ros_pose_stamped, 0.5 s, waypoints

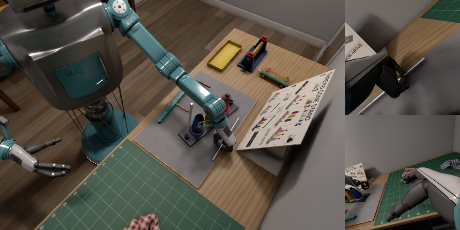R 448 -205 209, 10 86 -50, 99 -12 0, 96, tips 15 -12 123, 21 106 124, 4 106 125. L 698 336 6, -4 -9 -100, -96 -29 7, 0, tips 18 -38 105, 19 -56 107, 6 -44 67. Base. Camera 878 -73 860, -44 33 -84, 59 81 1
right_pose: {position: {x: 0.4477, y: -0.2051, z: 0.2093}, orientation: {x: -0.649, y: -0.574, z: -0.373, w: 0.332}}
right_gripper: {position: 0.0960}
right_thumb: {thumb_x: 0.0150, thumb_y: -0.0120, thumb_z: 0.1231}
right_index: {index_x: 0.0212, index_y: 0.1056, index_z: 0.1243}
right_middle: {middle_x: 0.0041, middle_y: 0.1063, middle_z: 0.1253}
left_pose: {position: {x: 0.6978, y: 0.3364, z: 0.0061}, orientation: {x: 0.802, y: -0.596, z: 0.009, w: 0.048}}
left_gripper: {position: 0.0000}
left_thumb: {thumb_x: 0.0183, thumb_y: -0.0375, thumb_z: 0.1054}
left_index: {index_x: 0.0187, index_y: -0.0556, index_z: 0.1075}
left_middle: {middle_x: 0.0064, middle_y: -0.0437, middle_z: 0.0672}
base: {forward: 0.0000, left: 0.0000, turn_left: 0.000}

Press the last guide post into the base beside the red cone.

right_pose: {position: {x: 0.4480, y: -0.2051, z: 0.2089}, orientation: {x: -0.649, y: -0.574, z: -0.373, w: 0.332}}
left_pose: {position: {x: 0.6792, y: 0.3554, z: 0.0747}, orientation: {x: 0.817, y: -0.563, z: 0.103, w: 0.068}}
left_thumb: {thumb_x: 0.0200, thumb_y: -0.0531, thumb_z: 0.0958}
left_index: {index_x: 0.0225, index_y: -0.0395, index_z: 0.0966}
left_middle: {middle_x: 0.0064, middle_y: -0.0437, middle_z: 0.0632}
base: {forward: -0.0002, left: 0.0005, turn_left: 0.000}
